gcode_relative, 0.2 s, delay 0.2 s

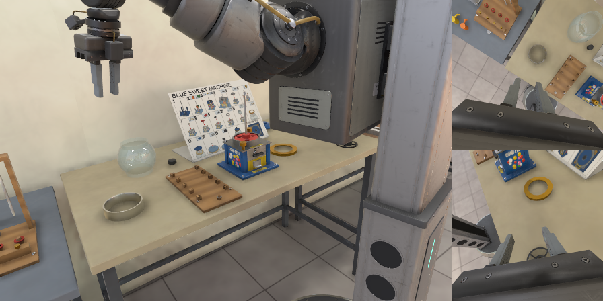R 290 -459 114, 30 60 -74, 89 -45 0, 58. L 423 400 382, 19 8 -98, 18 -98 -5, 30. Base. Camera -277 669 497, 69 -62 -37, -68 -73 -7

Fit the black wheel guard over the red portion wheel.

T1 G91 G1 X-11.8 Y-25.8 Z-6.0 A-0.2 B0.3 C-4.9 S57.9
